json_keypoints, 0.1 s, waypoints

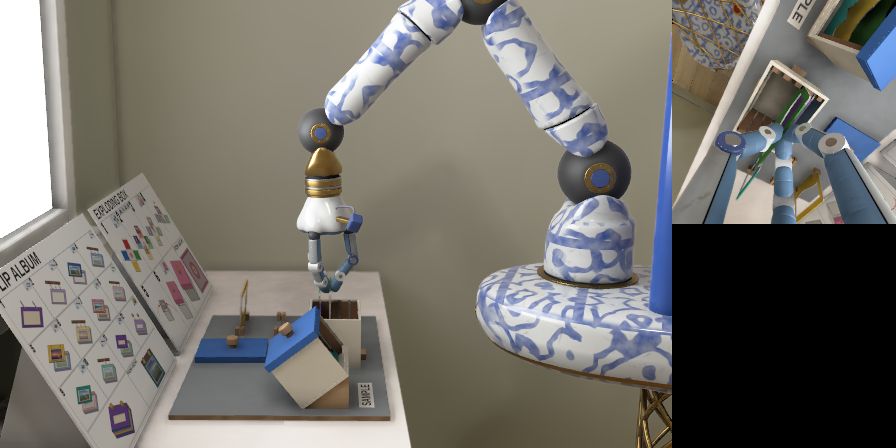R 463 133 137, -5 0 -100, 93 37 -5, 0, tips 0 -9 147, 5 3 146, -6 3 146. Base. Camera -2 1423 528, 32 -92 -21, -94 -33 1
{"arm": {"points": [468.8, 133.5, 256.6, 453.2, 129.3, 137.3, 471.8, 136.7, 136.3], "thumb": [0.0, -9.1, 146.5], "index": [5.3, 3.4, 145.7], "middle": [-6.2, 2.9, 146.0]}, "base": [0.0, 0.0, 0.000]}

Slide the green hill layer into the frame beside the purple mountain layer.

{"arm": {"points": [468.3, 135.9, 244.0, 449.7, 129.8, 124.8, 475.0, 139.8, 123.5], "thumb": [-1.0, 7.1, 137.4], "index": [-12.4, -8.9, 132.8], "middle": [10.0, -8.8, 134.0]}, "base": [0.4, 0.0, 0.000]}
